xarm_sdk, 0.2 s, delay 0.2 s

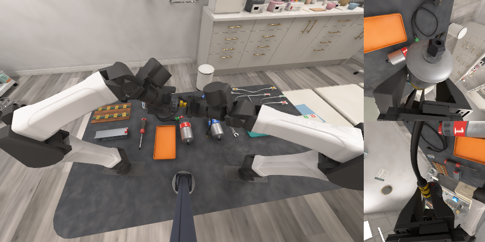R 287 -14 230, 56 71 -43, -72 16 -67, 21. L 285 121 242, 50 -30 -82, 83 -13 55, 65. Camera -87 3 635, 58 3 -81, 5 -100 0
right.set_servo_cartesian([286.8, -14.3, 229.5, -122.5, 37.3, -59.2])
right.set_gripper_position(233)
left.set_servo_cartesian([285.2, 120.7, 241.5, 146.1, 10.3, 74.1])
left.set_gripper_position(736)

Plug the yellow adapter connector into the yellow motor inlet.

right.set_servo_cartesian([287.1, -5.3, 228.5, -122.8, 37.1, -60.1])
right.set_gripper_position(120)
left.set_servo_cartesian([285.9, 122.3, 238.8, 146.5, 10.1, 74.3])
left.set_gripper_position(618)
